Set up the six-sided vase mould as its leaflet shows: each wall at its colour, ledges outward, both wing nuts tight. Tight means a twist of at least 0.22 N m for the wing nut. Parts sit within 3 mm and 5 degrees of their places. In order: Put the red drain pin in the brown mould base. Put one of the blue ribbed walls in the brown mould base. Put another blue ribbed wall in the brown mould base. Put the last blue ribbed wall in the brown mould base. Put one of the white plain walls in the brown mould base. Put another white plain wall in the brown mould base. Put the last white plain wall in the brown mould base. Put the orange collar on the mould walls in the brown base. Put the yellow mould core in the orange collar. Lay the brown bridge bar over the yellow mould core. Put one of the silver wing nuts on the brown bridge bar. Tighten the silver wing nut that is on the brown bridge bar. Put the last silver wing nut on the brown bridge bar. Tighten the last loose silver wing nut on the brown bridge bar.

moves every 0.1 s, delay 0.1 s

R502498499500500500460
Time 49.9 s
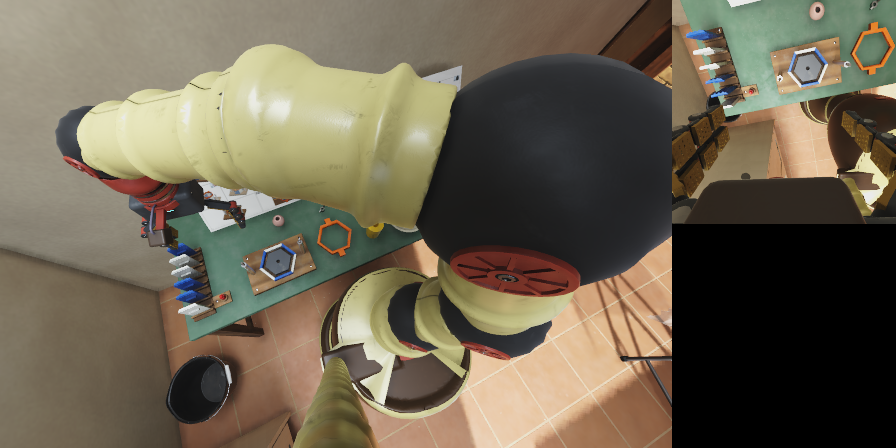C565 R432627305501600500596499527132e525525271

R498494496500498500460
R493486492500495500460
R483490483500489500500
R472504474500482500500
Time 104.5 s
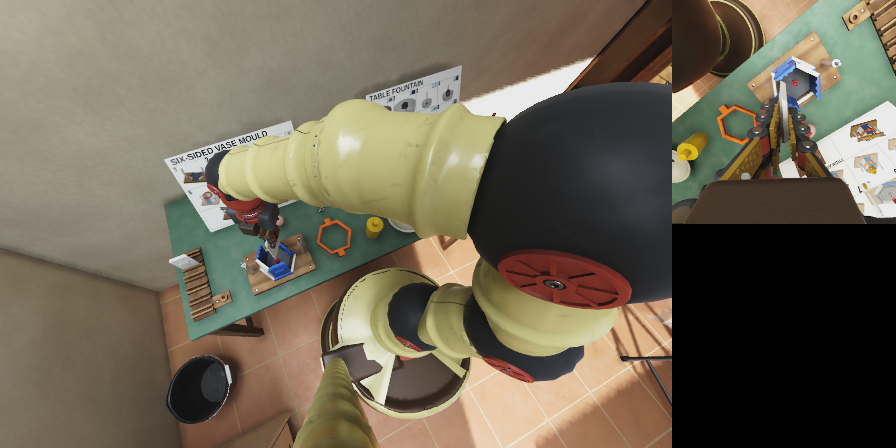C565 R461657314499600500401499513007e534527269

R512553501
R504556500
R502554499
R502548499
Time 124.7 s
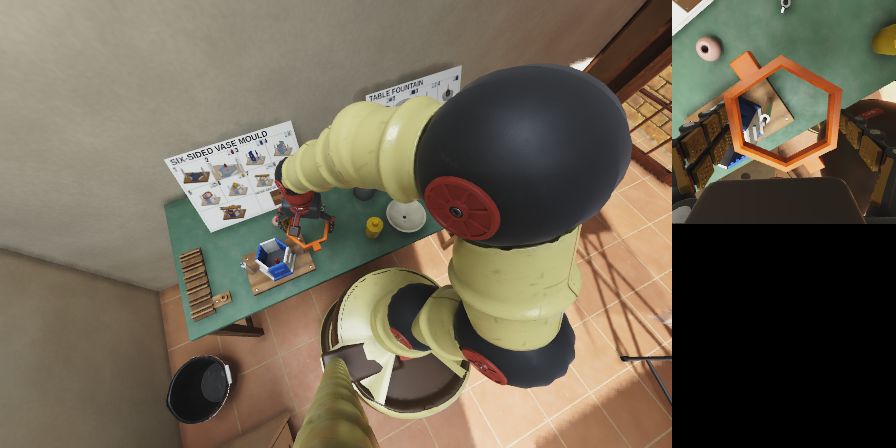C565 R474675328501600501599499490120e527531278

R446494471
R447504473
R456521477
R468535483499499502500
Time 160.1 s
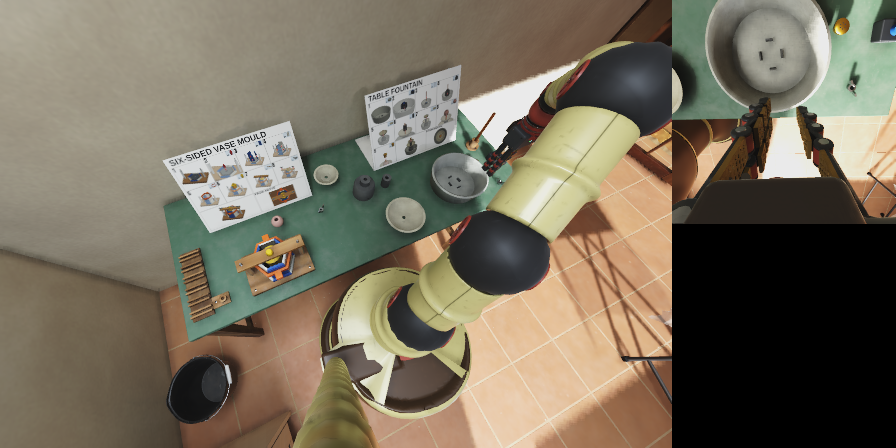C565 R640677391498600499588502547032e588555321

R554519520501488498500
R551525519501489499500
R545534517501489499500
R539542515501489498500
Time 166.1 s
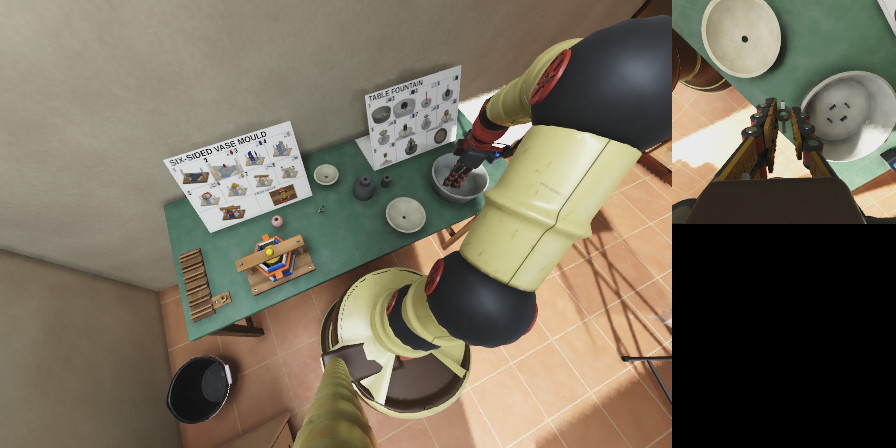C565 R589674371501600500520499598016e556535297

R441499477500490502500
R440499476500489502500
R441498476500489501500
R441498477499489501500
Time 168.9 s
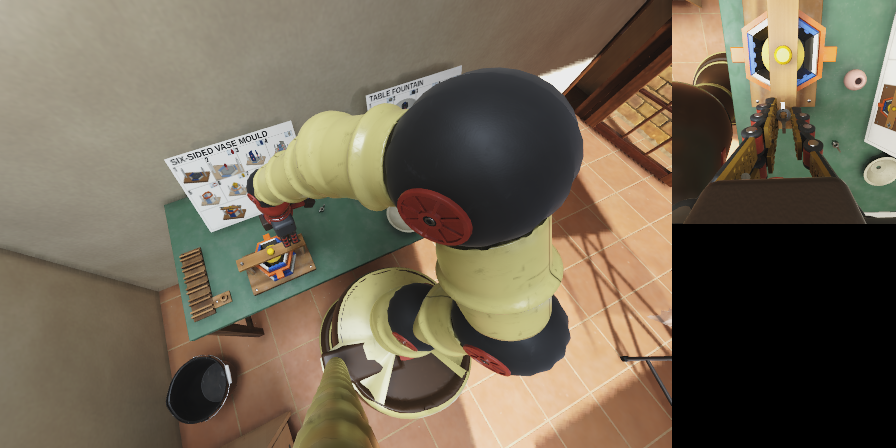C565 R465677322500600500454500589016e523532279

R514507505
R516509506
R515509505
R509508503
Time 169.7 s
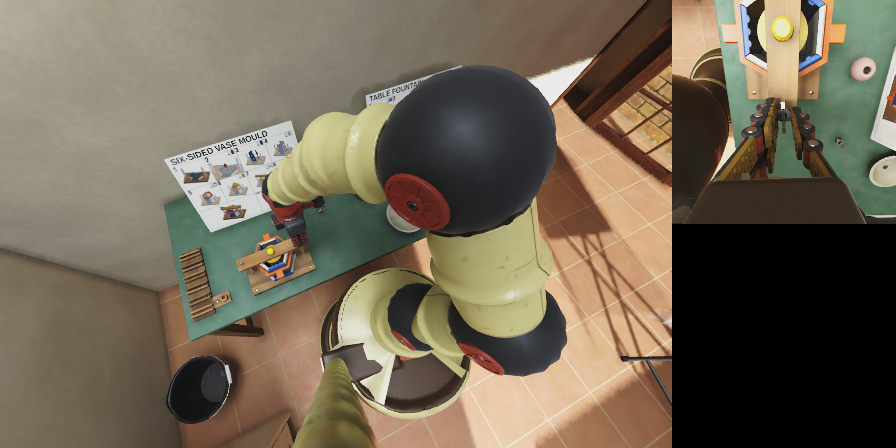C565 R471683325500600500454500589016e522533282

R501502500
hold
hold
R501502500501510500500
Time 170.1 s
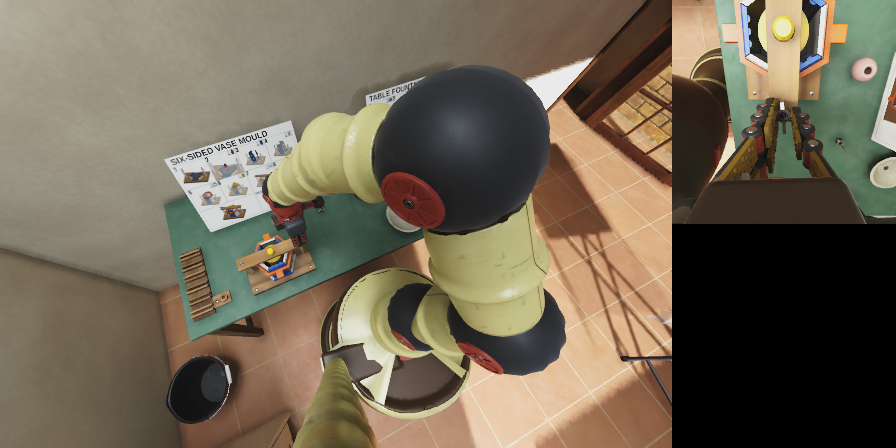C565 R471684325500600500454500589016e521534283

R501502500500521500500
R501502500500535500500
R501502500500545500500
R501502500500550500500
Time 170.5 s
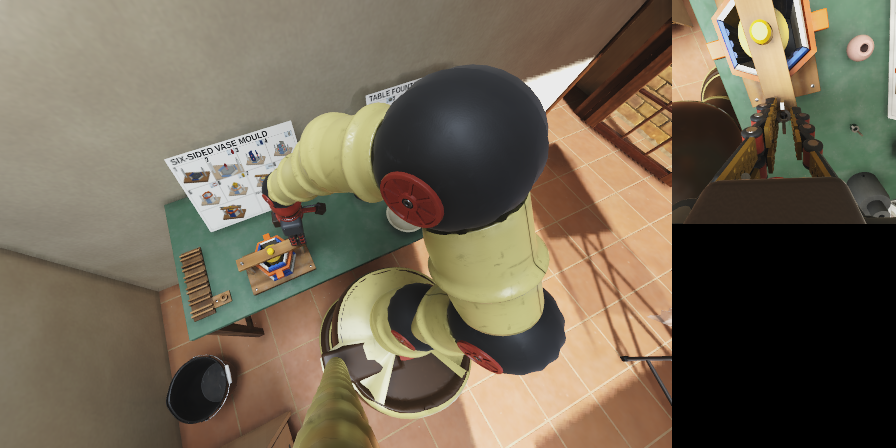C565 R471684325500600500494500600016e521534283

R501502500500551501500
R501502501500551501500
R501502501500551500500
R501502501500551500500
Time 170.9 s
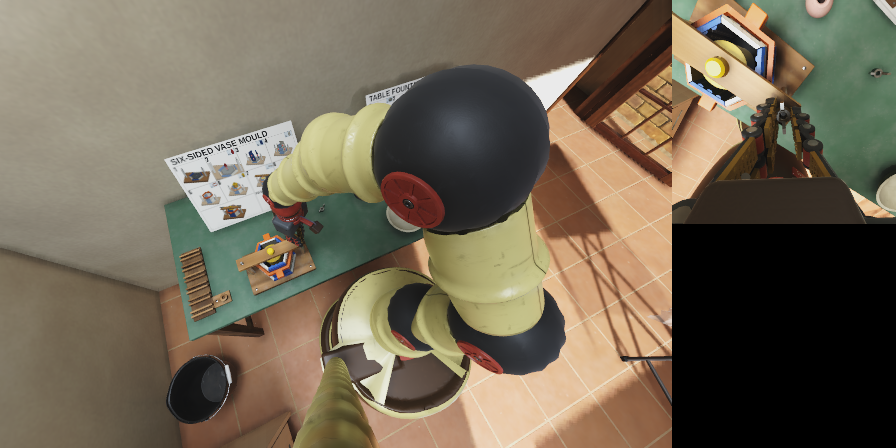C565 R471684325500600499559500581016e521534283

R501502501500550500500
R502502501501542501500
R502501501501531501500
R502498501501517500500
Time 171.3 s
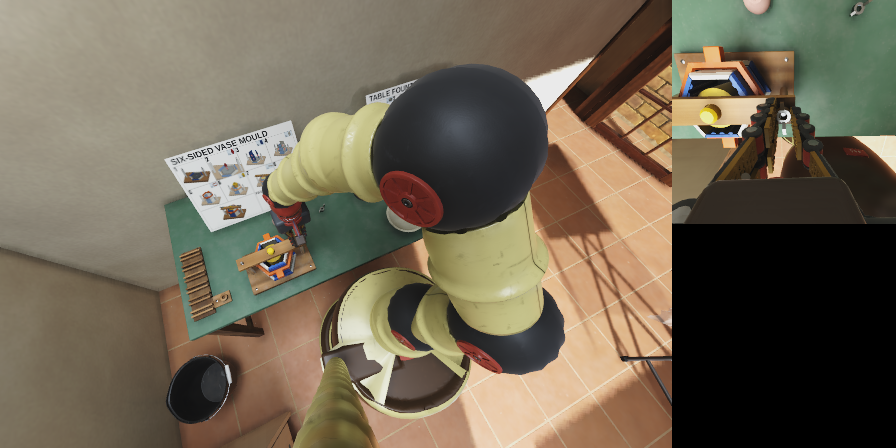C565 R471684325500600500593500536016e522533283

R502494501500507500500
hold
hold
hold
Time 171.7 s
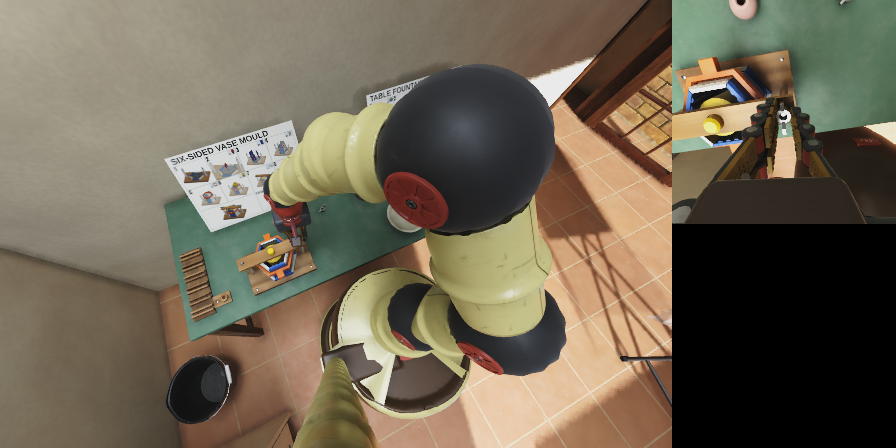C565 R472684325500600499595500530016e523533282

R502498499500500500500
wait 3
R501498499
hold
hold
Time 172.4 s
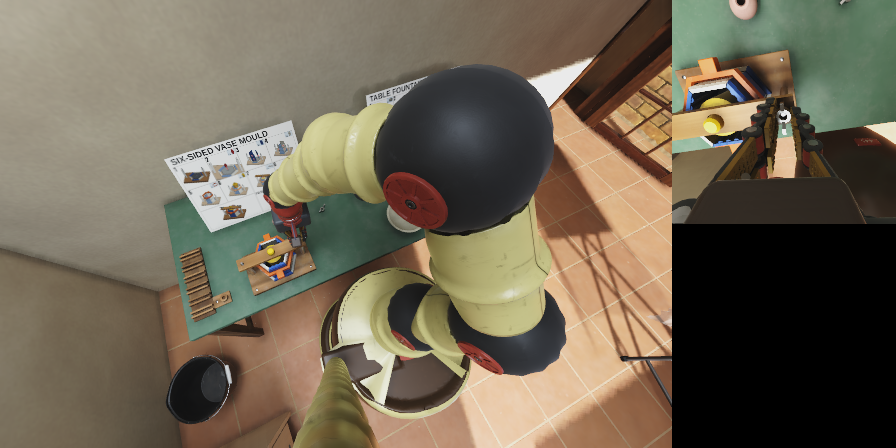C565 R471684324500600499595500530016e522533282

hold
R501498499500500500515
R501498499500500500509
hold
hold
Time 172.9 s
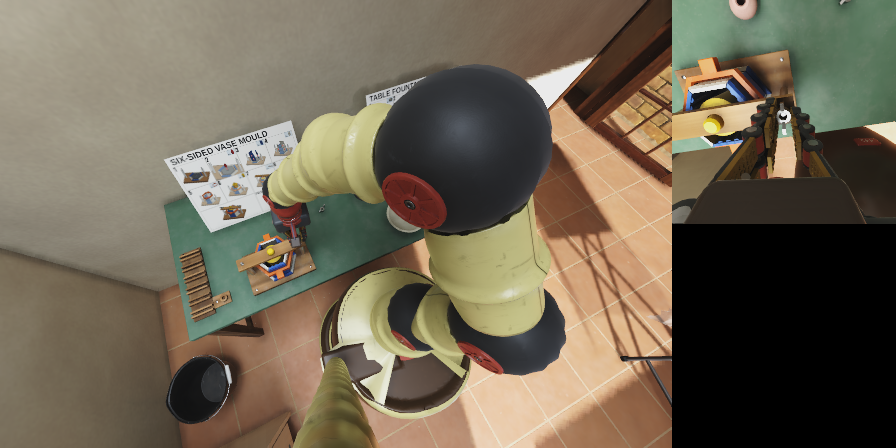C565 R471684324500600499595500530016e522533282

hold
hold
R502497500
R502490501
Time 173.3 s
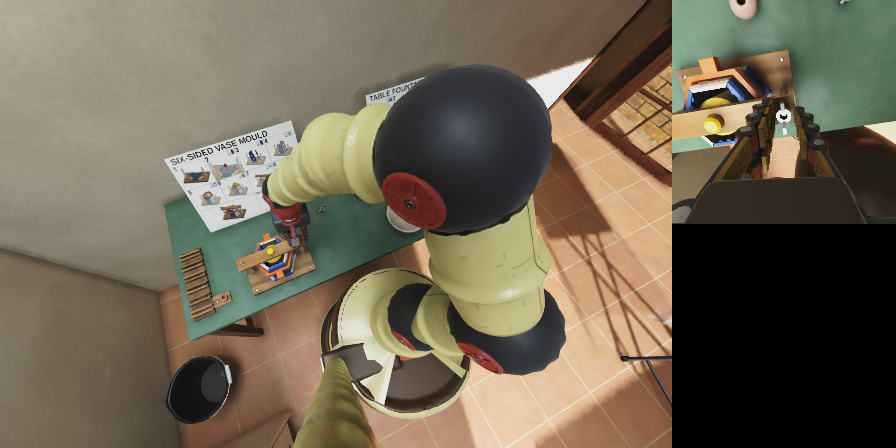C565 R471683324500600499595500530025e522533282

R502483501501500500475
R501481500
R500485498
R495491497
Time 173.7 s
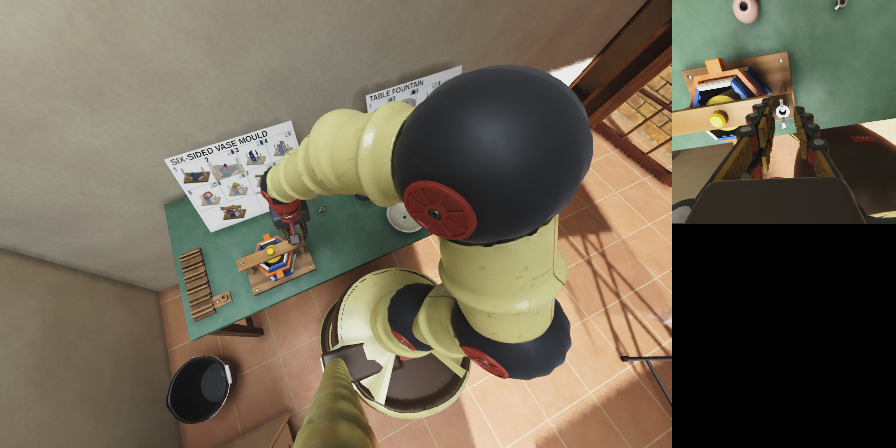C565 R471678325500600500595500530025e525531279

R491496496
R489499496
R490500495
R493503496
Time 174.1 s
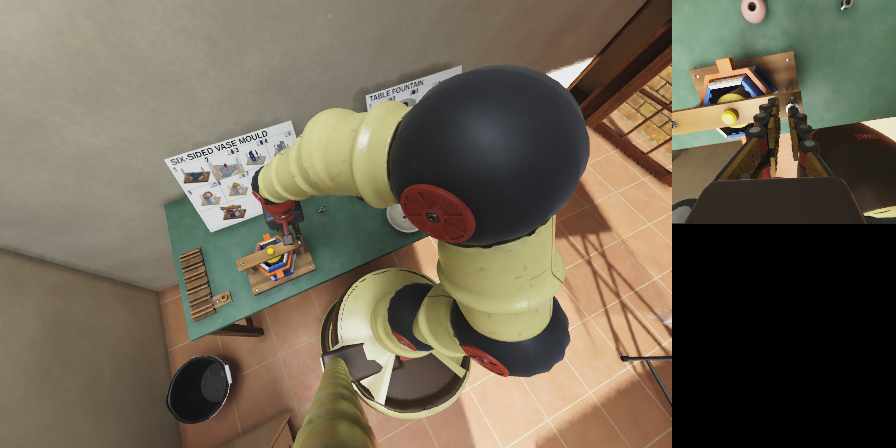C565 R467677323501600500595499530002e524532279

R496506497
R499508498
R500508502
R498505511
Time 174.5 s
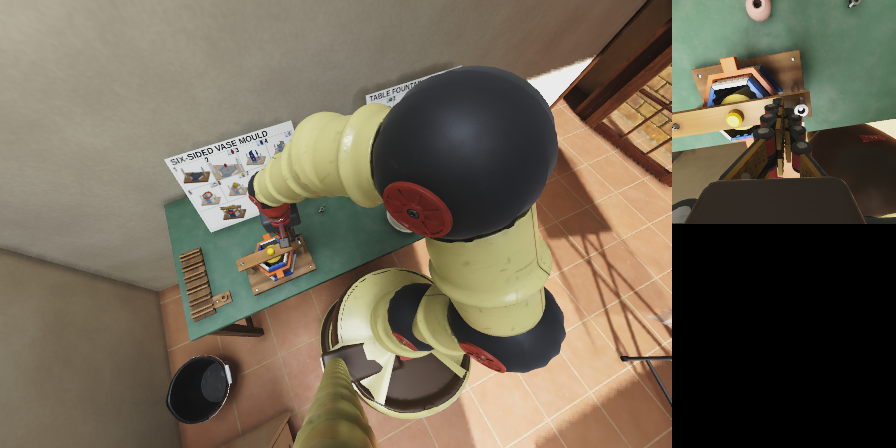C565 R466680323501600500595499530000e521533281

R499501522
R509498529
R522498527
R530498513
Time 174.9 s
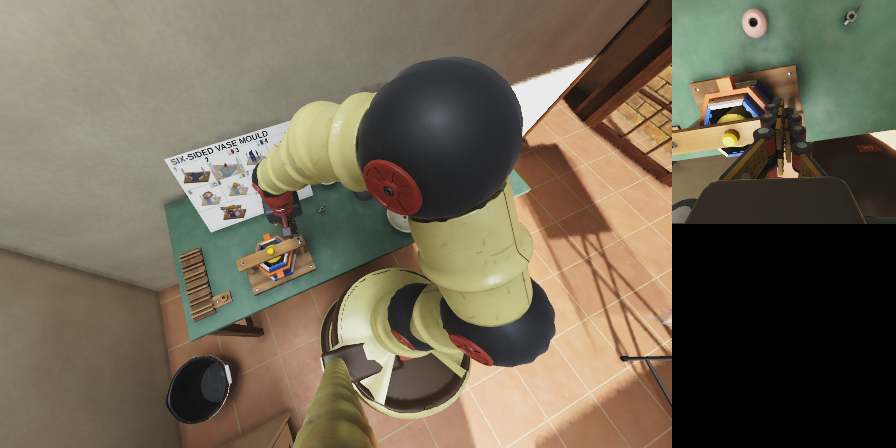C565 R469681333500600499595500530000e520534285

R530498496
R522499479501500500500
R513499469
R510499465
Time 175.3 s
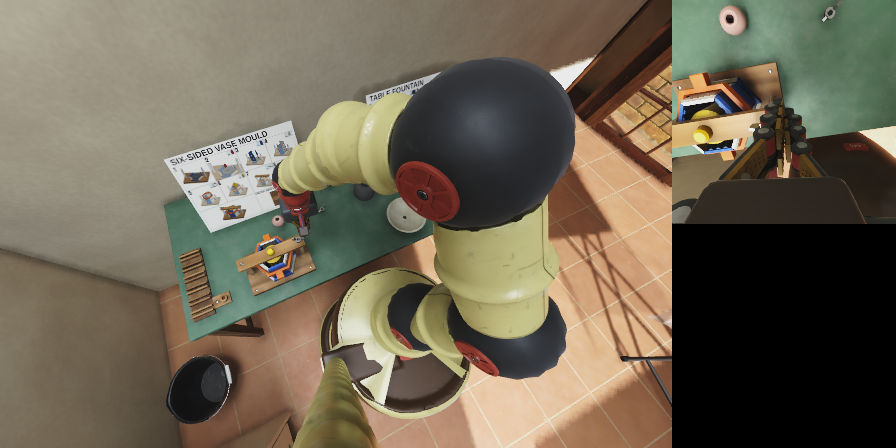C565 R476681329499600500595501530000e524533282

R510499466
R500499472
R486499479
R471499492
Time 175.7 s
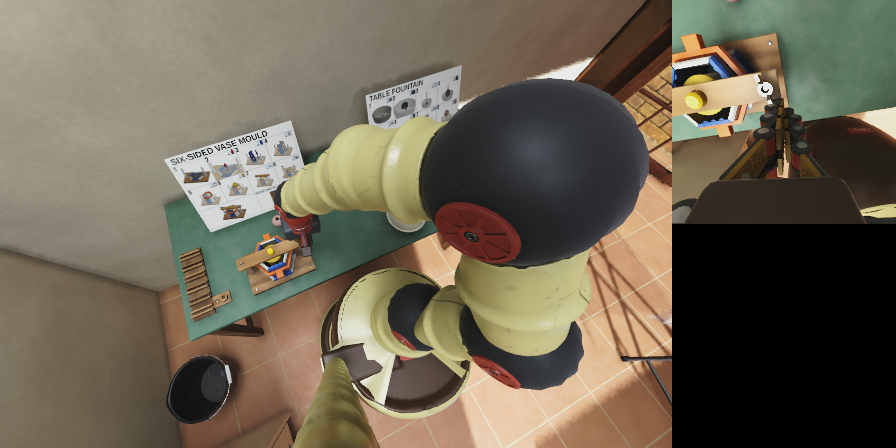C565 R477681318500600501595500530000e529531276

R465499504
R471499517
R484499524
R495498528
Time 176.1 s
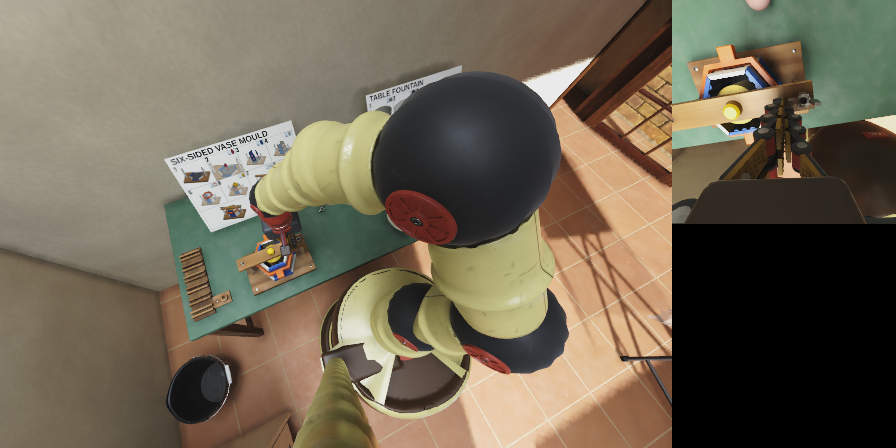C565 R466682322501600500595499530000e521533281

R501498529
R512498530
R524499526
R531498512
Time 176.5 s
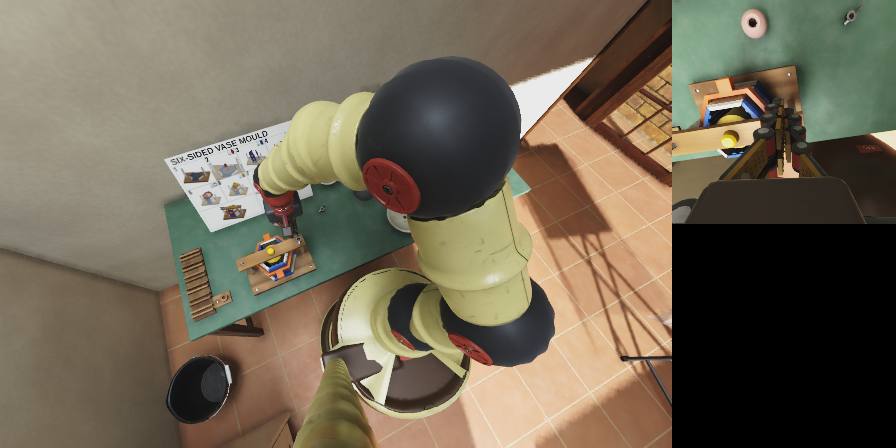C565 R469682333500600499595501530000e520534286

R529498494
R521499477
R512499468
R510499464
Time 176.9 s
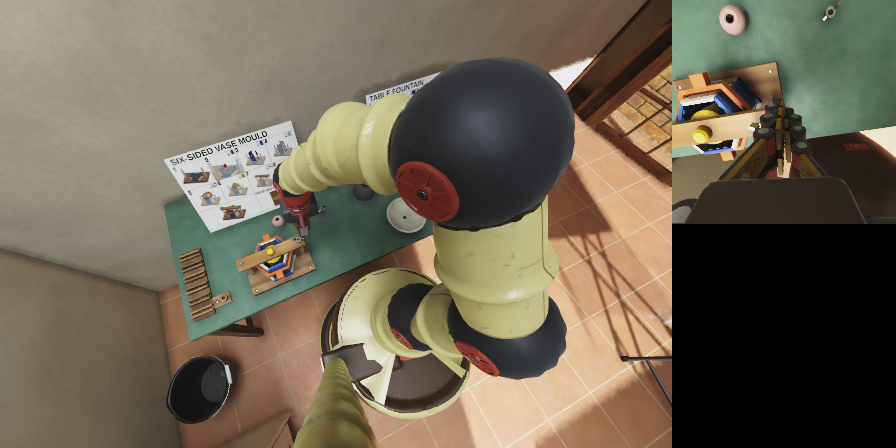C565 R476682327499600500595501530000e525532280

R510499466
R499499472
R484499480
R469499493
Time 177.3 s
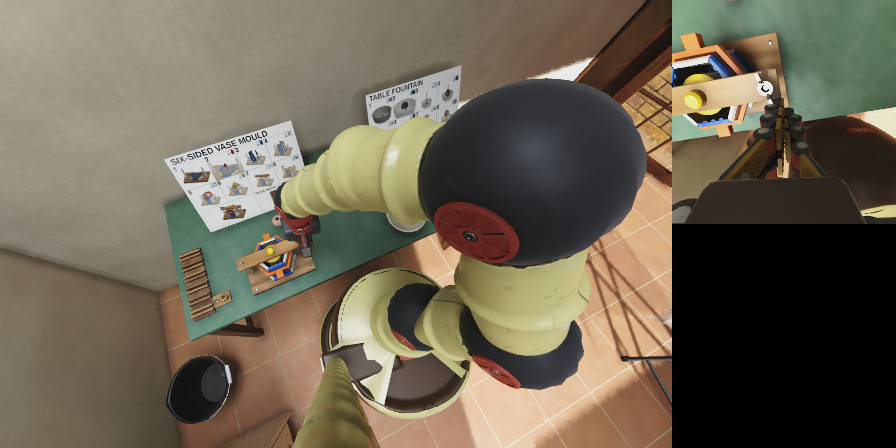C565 R476682317500600501595500530000e527531276

R465499506
R473499518
R485499525
R495498528
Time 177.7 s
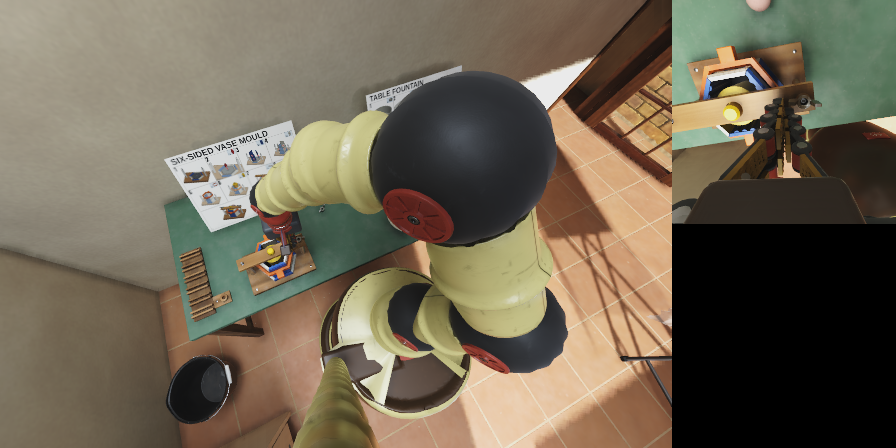C565 R466682322501600500595499530000e520533281

R499498527
R501498518
hold
hold
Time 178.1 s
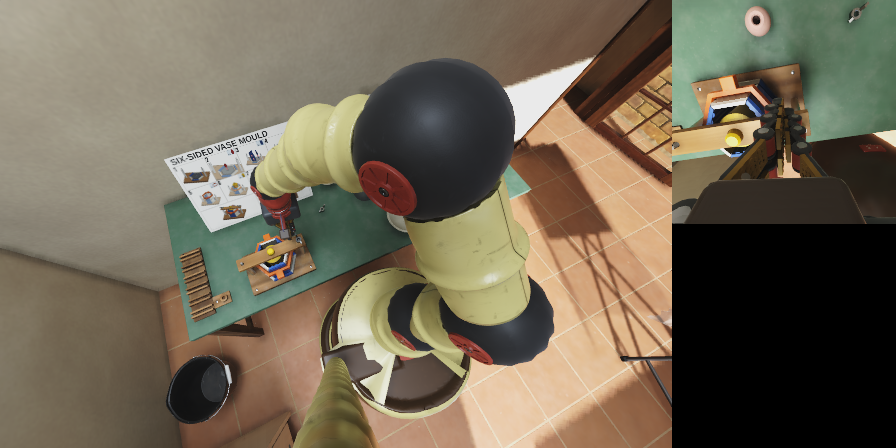C565 R465682329500600499595500530000e518534285

hold
R501498499
hold
hold
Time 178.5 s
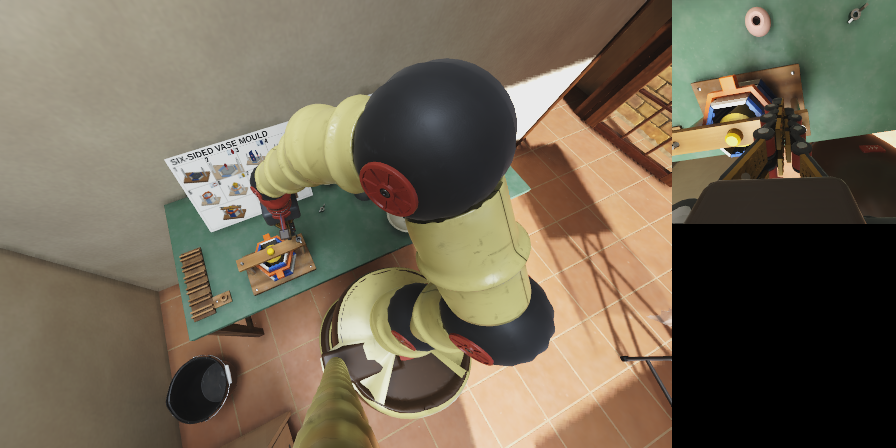C565 R464682329500600500595500530000e518534285

R502499500
hold
hold
R504498501
R515498511
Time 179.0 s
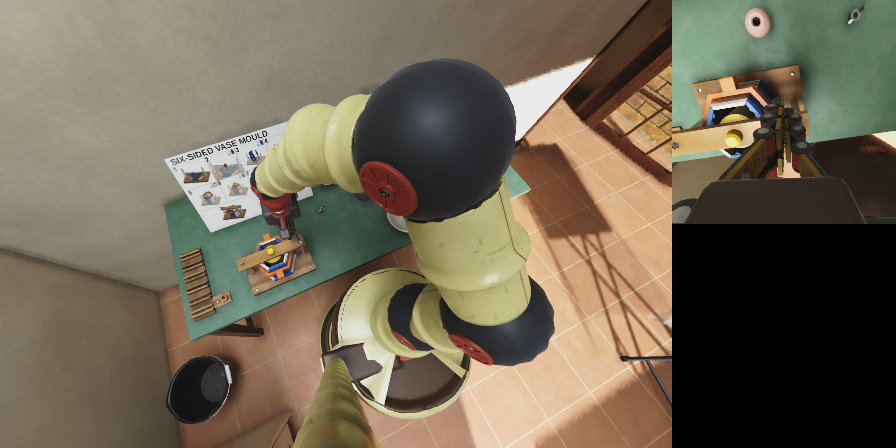C565 R465682329500600500595500530000e518534285

R526498519
R531499512
R528499495
R520499477
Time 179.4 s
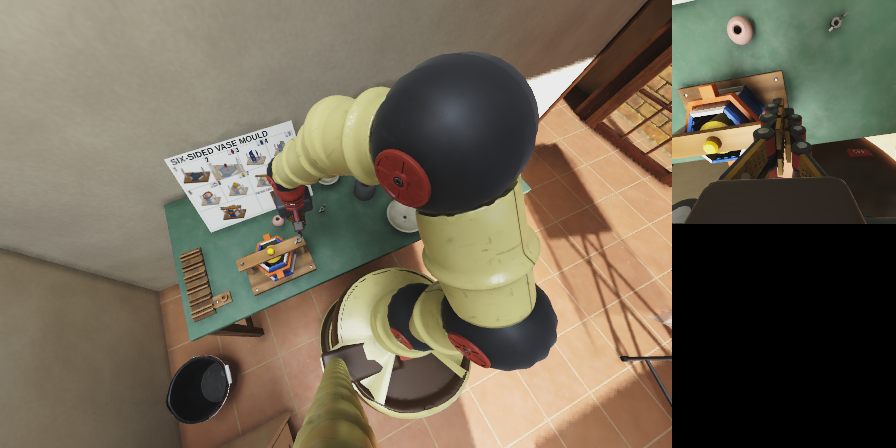C565 R475682333499600499596501530000e523533284

R512498467
R510499465
R510499468
R498499473
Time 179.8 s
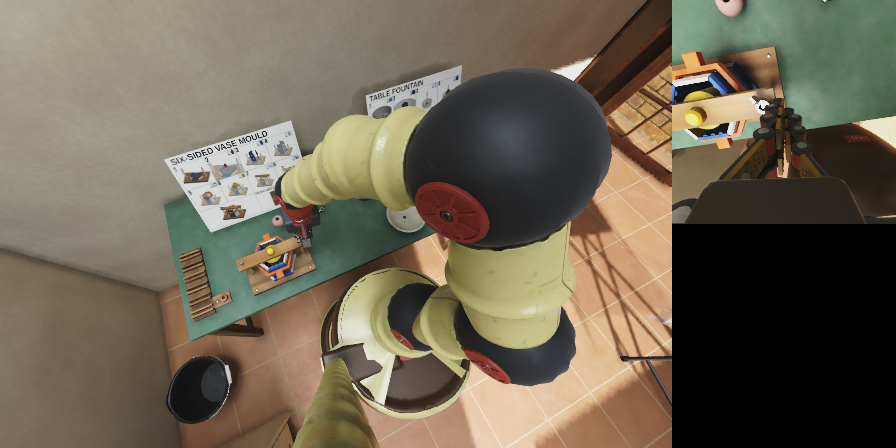C565 R479682321500600501595500530000e528531277

R483499479
R470499493
R466499507
R473499519
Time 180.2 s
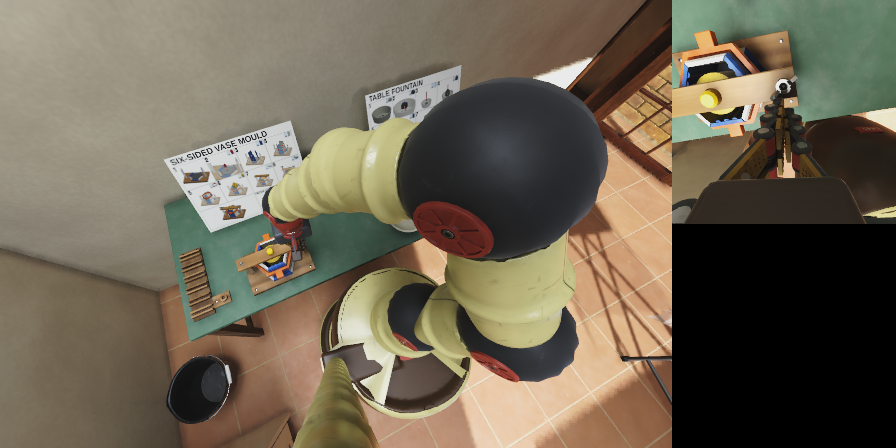C565 R471682317501600501595499530000e525532277

R484499525
R495498528
R501497530
R515498530
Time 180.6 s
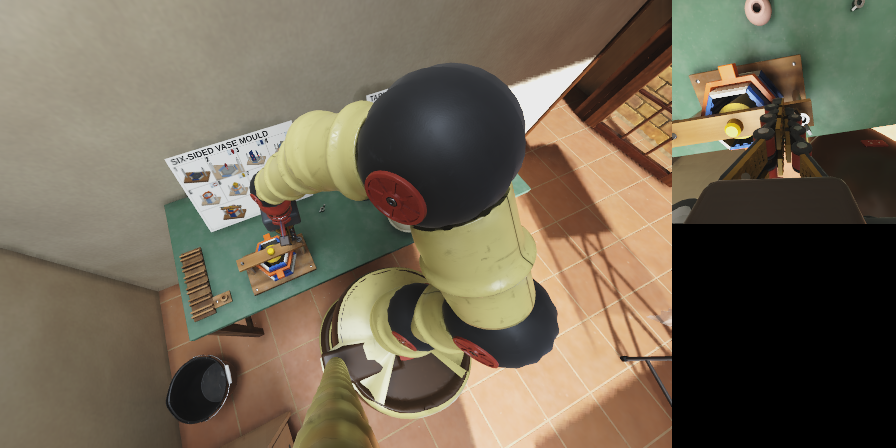C565 R465682328500600499595500530000e518534285

R527499525
R531499509
R527498491
R519498475
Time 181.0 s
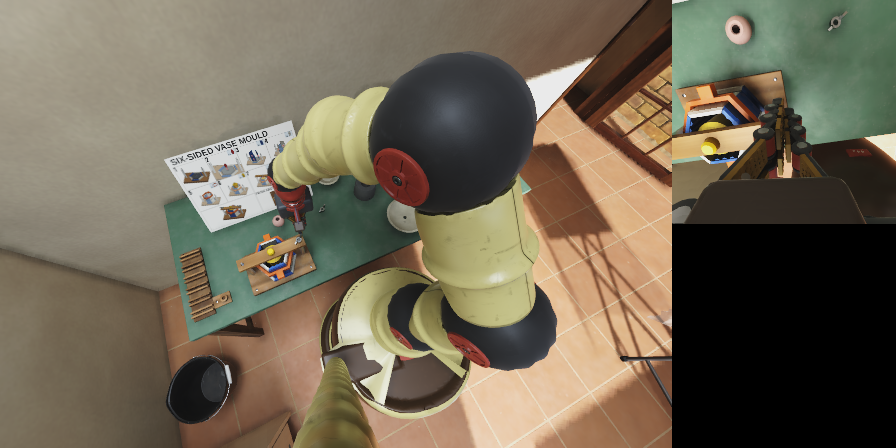C565 R475682333499600499595501530000e523533284

R512499467
R510499465
R509499468
R497499474
